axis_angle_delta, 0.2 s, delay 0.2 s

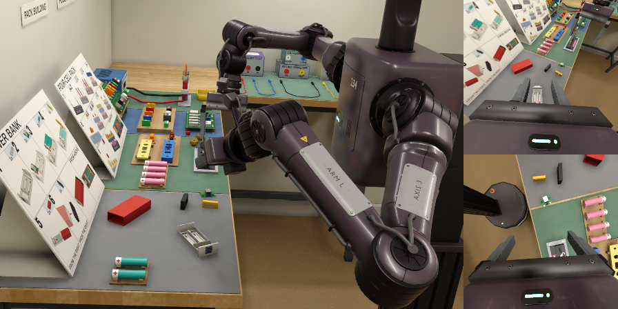R 371 -316 133, 5 28 -96, 99 -16 0, 110. L 422 54 210, 36 -75 -56, -91 -40 -4, 43. Base. Camera 479 1108 639, -9 -93 -36, -100 7 7

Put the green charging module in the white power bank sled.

right position: 0.1 -0.1 -0.1; rotation: 0.91 0.42 0.05 0.1
left position: -0.4 -10.7 -5.6; rotation: 0.89 0.35 -0.28 15.1; gripper: 3.6
base: 0.0 0.0 0.0
